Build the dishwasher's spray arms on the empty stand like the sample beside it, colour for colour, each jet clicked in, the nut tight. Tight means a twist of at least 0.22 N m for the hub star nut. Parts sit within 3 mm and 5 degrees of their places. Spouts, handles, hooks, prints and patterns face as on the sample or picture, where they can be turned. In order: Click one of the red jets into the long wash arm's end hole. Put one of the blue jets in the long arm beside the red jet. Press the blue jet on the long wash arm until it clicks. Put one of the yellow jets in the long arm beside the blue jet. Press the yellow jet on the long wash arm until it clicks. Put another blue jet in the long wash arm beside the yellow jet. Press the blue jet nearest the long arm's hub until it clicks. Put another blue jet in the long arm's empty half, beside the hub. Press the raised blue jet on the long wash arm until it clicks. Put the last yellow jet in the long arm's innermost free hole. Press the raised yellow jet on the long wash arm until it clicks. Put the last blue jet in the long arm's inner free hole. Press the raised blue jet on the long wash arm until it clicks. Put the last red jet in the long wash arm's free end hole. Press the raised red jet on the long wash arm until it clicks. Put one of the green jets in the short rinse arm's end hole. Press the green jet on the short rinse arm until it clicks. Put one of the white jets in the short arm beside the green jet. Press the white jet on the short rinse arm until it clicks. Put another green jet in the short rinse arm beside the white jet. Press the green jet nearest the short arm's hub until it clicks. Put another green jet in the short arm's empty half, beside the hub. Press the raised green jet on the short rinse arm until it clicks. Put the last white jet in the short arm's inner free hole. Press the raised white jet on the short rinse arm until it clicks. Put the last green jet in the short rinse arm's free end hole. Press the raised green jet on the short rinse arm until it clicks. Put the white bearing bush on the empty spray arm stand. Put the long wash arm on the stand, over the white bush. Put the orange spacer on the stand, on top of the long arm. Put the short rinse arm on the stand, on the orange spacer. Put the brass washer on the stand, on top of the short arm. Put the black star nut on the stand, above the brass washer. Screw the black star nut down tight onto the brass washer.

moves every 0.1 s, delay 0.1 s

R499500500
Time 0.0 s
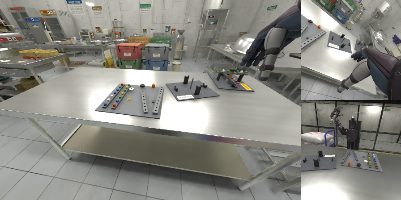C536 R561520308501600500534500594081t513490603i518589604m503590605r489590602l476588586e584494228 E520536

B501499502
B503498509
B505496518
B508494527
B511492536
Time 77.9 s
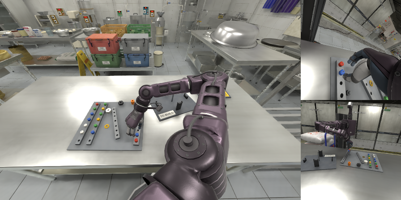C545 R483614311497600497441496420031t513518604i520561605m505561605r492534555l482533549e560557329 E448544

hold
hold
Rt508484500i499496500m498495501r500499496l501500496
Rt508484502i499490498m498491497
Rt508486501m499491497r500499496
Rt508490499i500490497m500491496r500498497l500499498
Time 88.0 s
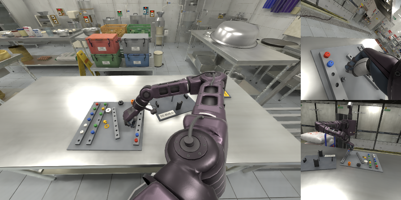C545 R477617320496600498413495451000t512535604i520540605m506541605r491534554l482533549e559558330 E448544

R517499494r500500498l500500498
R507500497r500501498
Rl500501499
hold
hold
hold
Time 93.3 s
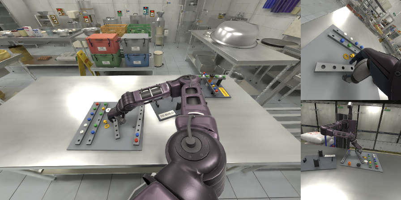C545 R451620328498600499403499525023t513514605i513564605m505537563r492534556l482533550e541566336 E448544

R471502507501520499500
R471502507501519499500
R473503507500519500500
R477507506500516500500
R483511504501513500500
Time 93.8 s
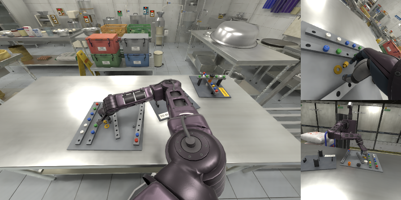C545 R436622332500600499418500557023t513514605i513564605m505537563r492534556l482533550e523572338 E448544

R491513502
R497511500
R500506499500500500500
hold
hold
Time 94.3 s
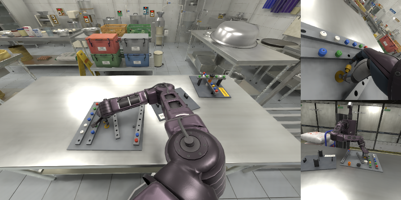C545 R433627333500600500423500564023t513515605i513564605m505537563r492534556l482533550e517576337 E448544

hold
hold
R499500498
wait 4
Rt500502500i500499500
Rt500506500i500495500
hold
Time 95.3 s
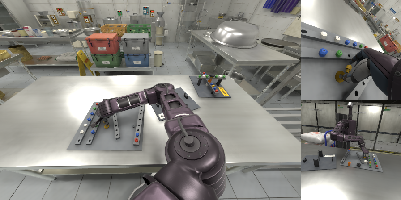C545 R433627333500600500423500564023t513515605i513564605m505537563r492534556l482533550e516576336 E448544

Rt500505500i500495500
Rt500505500i500495500
Rt500504500i500495500
Rt500505500i500495500
Rt500501500i500498500
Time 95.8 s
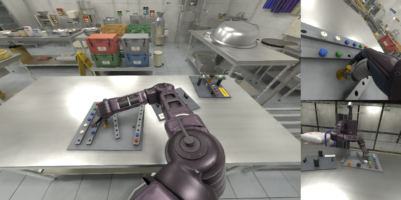C544 R433627333500600500423500564012t513522605i513556606m505537563r492534556l482533550e516576337 E448544

Rt500504499i500495499m500500499r500500499l500500499
Rm500500497r500500498l500500498
Rt500506498i500493498r500500497
R500496499m500500497l501500498
R502489500t500506499m500500497r500500498l501500498
R503486500501496500500i501495499r500501498
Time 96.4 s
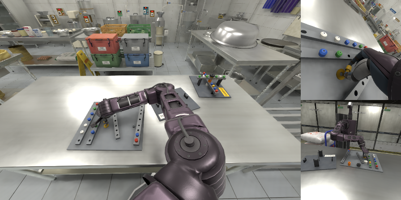C545 R433626333500600500423500564011t512522604i512555605m505537559r492534553l482533548e517576336 E448544

R505489500502489501500
R506493500503484502500e517489503
R507495501504482502500
R508496502504481502500
R509497502503482502500
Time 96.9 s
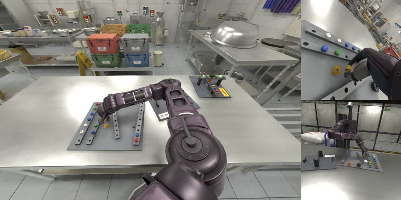C545 R436622334497600504410496544011t512522605i513555606m505537558r492534551l483533547e523572338 E448544

R509497502503482502500
R509497501503481502500
R509498502503481502500
R510498502504482501500
R510498502504482501500
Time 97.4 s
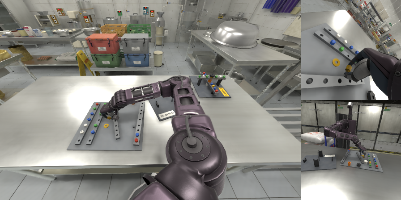C545 R440621335492599508401491511011t512522605i513555606m505537558r492534551l483533547e532568338 E448544

R509498502503482502500
R509499502503482502500
R509499502504482502500
R509499502504481502500
R509499502504481502500
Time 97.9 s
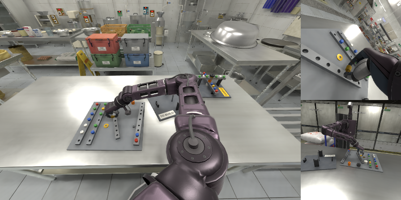C545 R445620337485598511403488478011t512522605i513555606m505537558r492534551l483533547e538565337 E448544

R508499502504482501500
R508500501504482501500
R508500501503481502500
R509500502503481502500
R509500502504481502500
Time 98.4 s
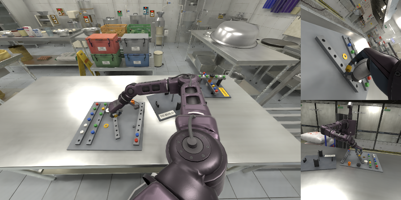C545 R450620338478597511417487446011t512522605i513555606m505537558r492534551l483533547e540565337 E448544

R508500502504482501500e497499501
R508500502504481502500
R508500502504481502500
R509501502504481502500
R509501502503482501500
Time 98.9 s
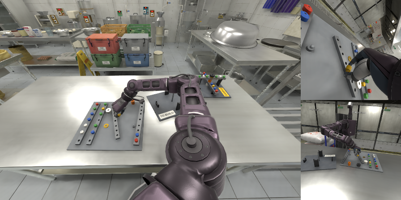C545 R454620340471595509440489420011t512522605i513555606m505537558r492534551l483533547e540565337 E448544

R509502502503482501500
R509502503504482502500
R510502503504482502500
R509502502504481501500
R509502502504481501500
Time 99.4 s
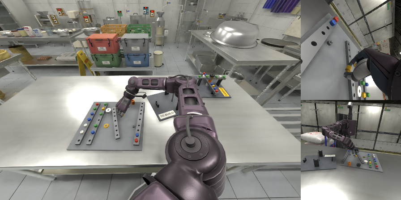C545 R459621342466594504470493405011t512522605i513555606m505537558r492534551l483533547e537567337 E448544

R508502503504482502500
R507503502504482502500e491498502
R506504501503482501500e488495503
R505506501503486501500e492495502
R504508501502493500500e495500501
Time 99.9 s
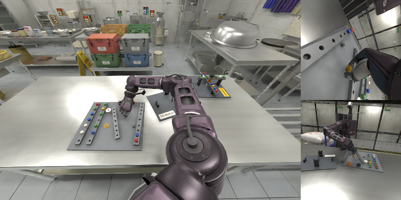C545 R463623343463593497503499400011t512522605i513555606m505537558r492535551l483533547e533567338 E448544

R503509500501498500500e499499500
R502509499
R501506499
R500503499
hold
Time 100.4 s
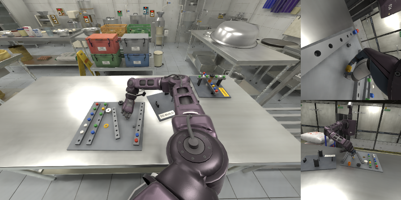C545 R464627343462593497507500400011t512522605i513555606m505537558r492535551l483533547e531567338 E448544

hold
Rt501504499i500496499l500501499
Rt500501500i500499500l500501500
Rt500499500i500501500l500499500
Rt500496500i500503500l500499501
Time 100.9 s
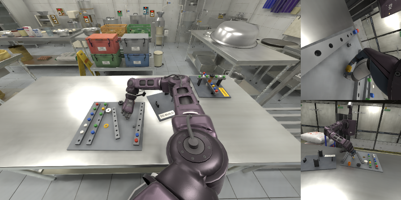C545 R464628343462593497507500400012t512522605i513556606m505537558r492535551l482534547e531567338 E448544

Rt500495500i500506500
Rt500494500i500507500m500500502r500500502l500500501
Rt500497500i500505500l500500501
Ri500502500m500500504l500500501
Rr500500502l500500501
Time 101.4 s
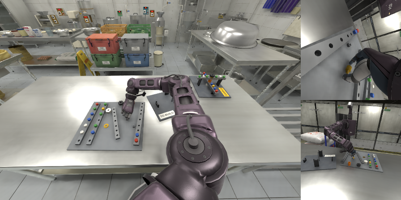C545 R464628343462593497507500400021t512516605i513563606m505537560r492535553l482533548e531567338 E448544

Rl501500501
R500498499m500500501l501500501
R500492499r500500501l500500501
R500487499
R499486498500502500500r500499501
R499488497501505501500
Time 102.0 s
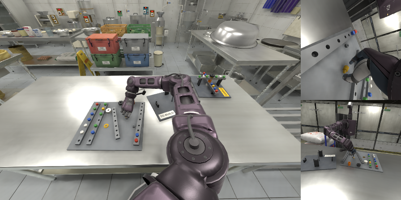C545 R464624344462593498507500400022t512516605i513563606m505537562r492534555l482532550e532566338 E448544

R500493497502510502500
R501497498503515503500
R501499498503518504500
R500500498504518504500
R500500498504518504500
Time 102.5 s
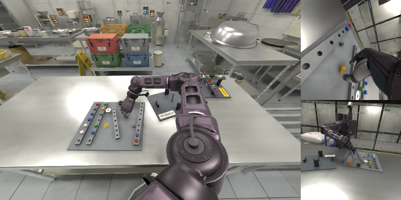C545 R464622343459591511483504402022t512516605i513563606m505537562r492534556l482532550e540564337 E448544

R500500497503518504500
R500500497503518504500
R499500498504518504500
R499500497504518504500
R500500497503517504500
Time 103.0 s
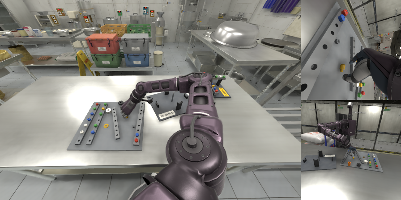C545 R464622343460586531451508413022t512516605i513563606m505537562r492534556l482532550e550561334 E448544

R500500498503517504500
R499500498504518503500
R499500497504518503500
R499500497503518504500
R499500498503518504500
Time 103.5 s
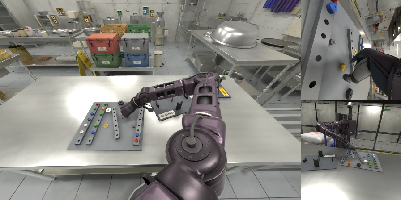C545 R464622343467581548426509434022t512516605i513563606m505537562r492534556l482532550e556560331 E448544

R498500498503518504500
R498500498504518504500
R498500498504518504500
R498500498504518504500
R498499499503517504500
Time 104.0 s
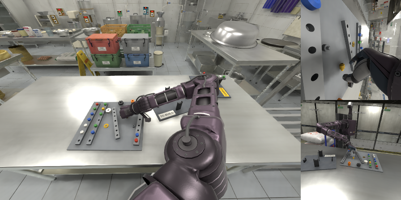C545 R464622343479576562408506462022t512516605i513563606m505537562r492534556l482532550e556562331 E448544

R498499499503515504500e491506503
R498499499503512503500
R498500499502509502500
R499500499501506501500
R500500499501504501500
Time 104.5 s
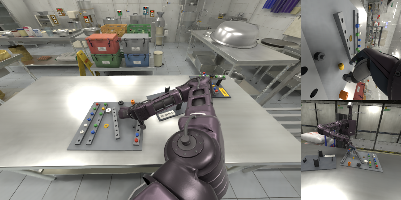C545 R463622343490572568401502484022t512516605i513563606m505537562r492534556l482532550e552565333 E448544

R500500499501504500500
R499500499501504500500
R499500499501504501500
R499500499501504501500
R499500499501504501500
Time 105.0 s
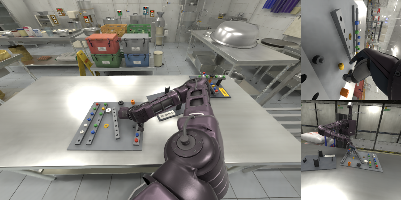C545 R463622343494571570400500491022t512516605i513563606m505537562r492534556l482532550e550567333 E448544

hold
R500500499500501500500
hold
hold
R499506499
R499512499
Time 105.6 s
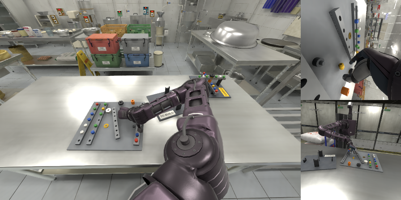C545 R463622342496571570400500494022t512516605i513563606m505537562r492534556l482532550e549568333 E448544

R499515499
R499513499
R499508499
R500503499
hold
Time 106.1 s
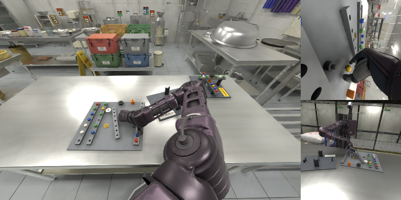C545 R463628342496571570400500494022t512516605i513563606m505537562r492534556l482532550e547571333 E448544

hold
Rt501506500i500494500
hold
Ri500493500
Rt500505500i500493500
Rt500505500i500493500
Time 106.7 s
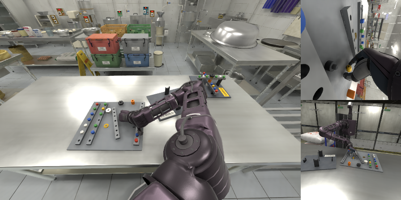C545 R463628342496571570400500494014t513521605i513558606m505537562r492534556l482532550e547571333 E448544

Ri501493500
Rt500505500i501493500
Rt500502499i500496499
Rt500503499i500495498m500500499r500500499
Rm500500498r500500498l501501499
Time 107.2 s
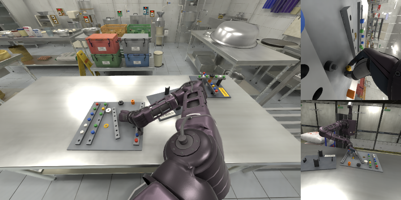C545 R463628342496571570400500494006t513525605i513551607m505537562r492534556l482532550e547571333 E448544

Rl501501498
Ri500497499m500500498r500501498
hold
hold
R499498499
R499492499
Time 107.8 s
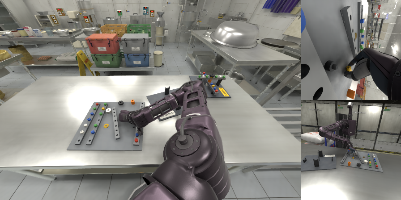C545 R463628342496571570400500494007t513524605i513550606m505537559r492534553l483534548e547571333 E448544

R498486499499500500500
R497487499494501500500
R495489498488502501500
R494492498483502501500
R494494498482502501500
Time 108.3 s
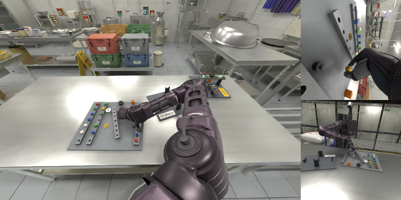C545 R462623342496577564400499496007t513524605i513550606m505537559r492534553l483534548e548568334 E448544

R493495499481502502500
R493496498481502502500
R493497498481503502500
R493497498481503501500
R493497499481502501500
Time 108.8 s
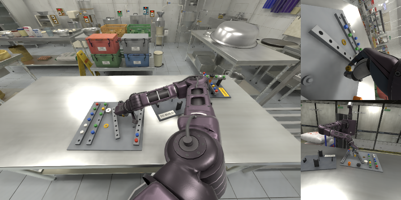C545 R459622340496594534400496501007t513524605i513550606m505537559r492534553l483534548e548565334 E448544

R493497499481502502500
R493497498481502502500e496496502
R494498498481502501500e493495503
R494498498481503501500e494500502
R494498498481503501500e493502502
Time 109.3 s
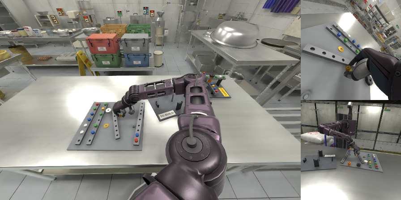C545 R455621339495600500400495506007t513524605i513550606m505537559r492534553l483534548e546563335 E448544

R494498498481502502500
R493498498481502502500
R493499497481503502500
R493499497481503501500
R493499498481502501500
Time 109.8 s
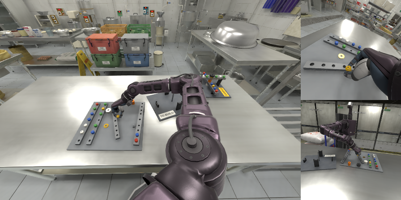C545 R452620337492594467401496512007t513524605i513550606m505537559r492534553l483534548e542565336 E448544

R493499498481502502500
R494500497481503502500
R495501497482502501500
R495504498486501501500
R496507498491501501500
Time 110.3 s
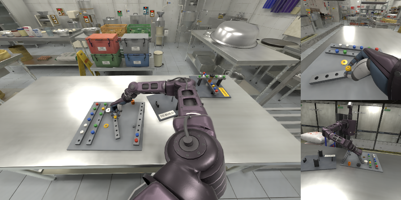C545 R449619335488577437401499517007t513524605i513550606m505537559r492534553l483534548e537570336 E448544

R498505498495501500500
Rt501504499i500497499
hold
hold
hold
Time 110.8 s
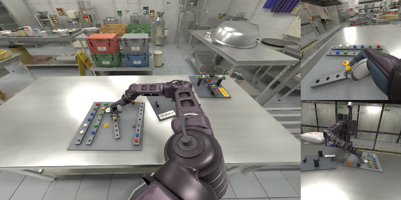C545 R448621335487571430402500518006t513525605i513550606m505537559r492534553l483534548e535573336 E448544

R499501499501500498500
R498503499502500496500
R498504499
R499505499
R500505499500500499500
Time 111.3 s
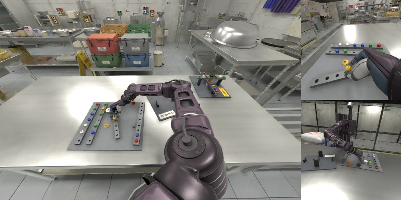C545 R447622335490572432402503518006t513525604i513550606m505537559r492534553l483534548e534573337 E448544

R500504499
R500504499
R500504499
hold
hold
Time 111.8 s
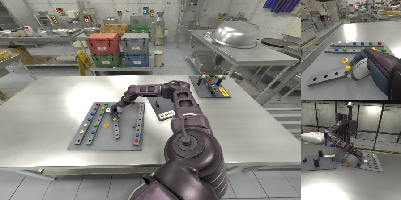C545 R447625335490572431402504518006t513525604i513550606m505537559r492534553l483534548e533574336 E448544

hold
hold
hold
R500499499
hold
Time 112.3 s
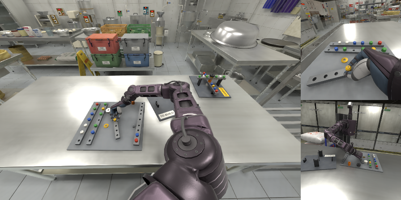C545 R447625335490572431402504518006t513525604i513550606m505537559r492534553l483534548e533574336 E448544

hold
Rt500502500i500498500
Rt499500500i500499500
Rt500498500i500502500
Rt500496500i499504500
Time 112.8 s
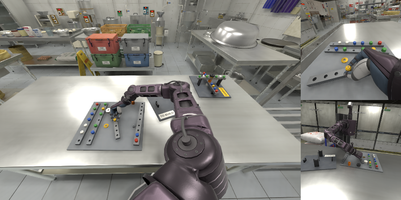C545 R447625335490572431402504518007t513524605i513551606m505537559r492534553l483534548e533574336 E448544

Rt501490499i500512499m500500501r500500501l500500501
Rt500493500m500500502
Rt500497500i500507500r500500502
Ri500502500l500500501
R500496498m500500501
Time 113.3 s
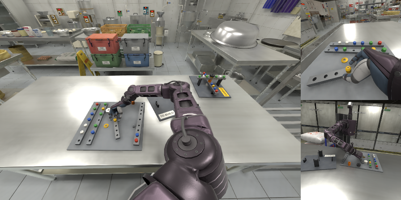C545 R447625335490572431402504518021t513516604i513562605m505537561r492534554l482534549e533574336 E448544

R500490498
R501485499501499500500r500499501l500499501
R501484499502498501500
R500487498506495502500
R499491497510491503500
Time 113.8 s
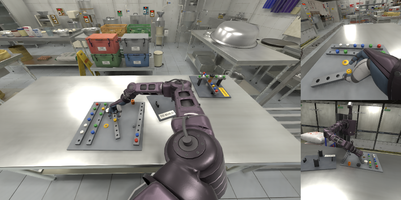C545 R448620335491573432402503517020t513517605i513562605m505537562r492534556l482533550e534572337 E448544

R499495498513489503500
R499496498514488503500
R500496497515487504500
R500496496515487504500
R500496497514487504500e500493501
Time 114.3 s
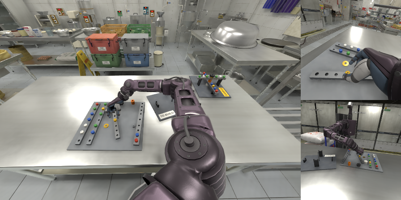C545 R448617335497586449400495497020t513517605i513562605m505537562r492533556l482533550e533569337 E448544

R500497497514488503500
R500497497514488503500
R500497497514488504500
R500496497514487504500
R500496497515487504500
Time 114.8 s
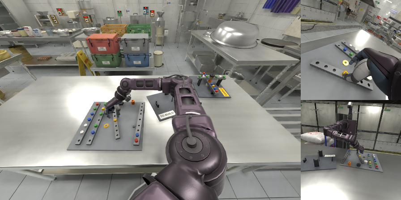C545 R448616334500596473404492473020t513517605i513562605m505537562r492533556l482533550e533567338 E448544

R500497497513489503500
R501498497509492502500
R501498498506494502500
R500499498505496501500
R500499499504497501500
